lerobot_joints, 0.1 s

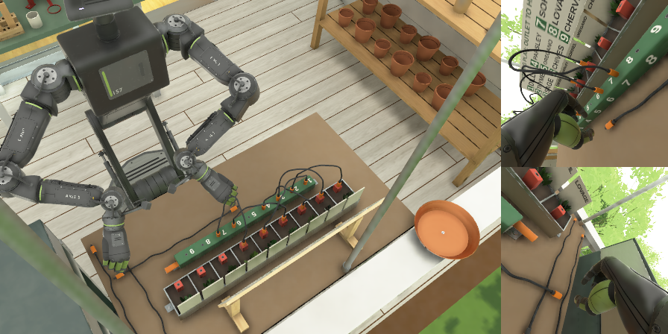R joints 74 50 -93 104 27 -82 67, 542 -308 897, 3 -41 -91, 98 -15 10, 12, tips 15 28 125, 15 66 126, 6 44 74, -10 40 66, -21 39 59. L joints 84 16 -111 95 36 -94 87, 532 109 888, 9 46 -88, -98 -10 -15, 12, tips 15 -28 124, 15 -66 126, 6 -43 74, -10 -40 66, -22 -39 60. Torso joints 444. Base. Camera 1132 -247 2206, -43 31 -85, 56 83 3
{"right_j1.pos": 73.9, "right_j2.pos": 49.9, "right_j3.pos": -93.2, "right_j4.pos": 103.7, "right_j5.pos": 27.1, "right_j6.pos": -81.5, "right_j7.pos": 67.1, "right_grip.pos": 13, "right_thumb_x.pos": 15.3, "right_thumb_y.pos": 27.7, "right_thumb_z.pos": 124.7, "right_index_x.pos": 15.4, "right_index_y.pos": 66.5, "right_index_z.pos": 125.5, "right_middle_x.pos": 6.4, "right_middle_y.pos": 43.7, "right_middle_z.pos": 74.4, "right_ring_x.pos": -10.0, "right_ring_y.pos": 40.4, "right_ring_z.pos": 65.7, "right_little_x.pos": -21.3, "right_little_y.pos": 38.6, "right_little_z.pos": 59.4, "left_j1.pos": 83.9, "left_j2.pos": 16.0, "left_j3.pos": -110.5, "left_j4.pos": 94.8, "left_j5.pos": 35.7, "left_j6.pos": -94.3, "left_j7.pos": 87.4, "left_grip.pos": 12, "left_thumb_x.pos": 14.9, "left_thumb_y.pos": -27.7, "left_thumb_z.pos": 124.4, "left_index_x.pos": 15.2, "left_index_y.pos": -66.1, "left_index_z.pos": 125.6, "left_middle_x.pos": 6.5, "left_middle_y.pos": -43.2, "left_middle_z.pos": 74.1, "left_ring_x.pos": -9.8, "left_ring_y.pos": -40.1, "left_ring_z.pos": 66.1, "left_little_x.pos": -21.5, "left_little_y.pos": -38.7, "left_little_z.pos": 59.6, "t1.pos": 444.0, "forward.pos": 0.0, "left.pos": 0.0, "turn_left.pos": 0.0}

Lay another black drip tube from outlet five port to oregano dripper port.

{"right_j1.pos": 75.9, "right_j2.pos": 46.2, "right_j3.pos": -98.2, "right_j4.pos": 101.9, "right_j5.pos": 25.0, "right_j6.pos": -86.2, "right_j7.pos": 63.8, "right_grip.pos": 12, "right_thumb_x.pos": 15.3, "right_thumb_y.pos": 27.8, "right_thumb_z.pos": 124.7, "right_index_x.pos": 15.2, "right_index_y.pos": 66.4, "right_index_z.pos": 125.5, "right_middle_x.pos": 6.3, "right_middle_y.pos": 43.7, "right_middle_z.pos": 74.2, "right_ring_x.pos": -10.1, "right_ring_y.pos": 40.5, "right_ring_z.pos": 65.6, "right_little_x.pos": -20.9, "right_little_y.pos": 38.6, "right_little_z.pos": 59.4, "left_j1.pos": 85.4, "left_j2.pos": 12.1, "left_j3.pos": -114.4, "left_j4.pos": 91.3, "left_j5.pos": 37.7, "left_j6.pos": -95.2, "left_j7.pos": 81.4, "left_grip.pos": 12, "left_thumb_x.pos": 15.7, "left_thumb_y.pos": -27.1, "left_thumb_z.pos": 124.2, "left_index_x.pos": 15.4, "left_index_y.pos": -66.1, "left_index_z.pos": 125.4, "left_middle_x.pos": 6.4, "left_middle_y.pos": -43.3, "left_middle_z.pos": 74.3, "left_ring_x.pos": -9.9, "left_ring_y.pos": -40.1, "left_ring_z.pos": 65.6, "left_little_x.pos": -21.3, "left_little_y.pos": -38.6, "left_little_z.pos": 59.6, "t1.pos": 441.7, "forward.pos": 0.0, "left.pos": 0.0, "turn_left.pos": 0.0}
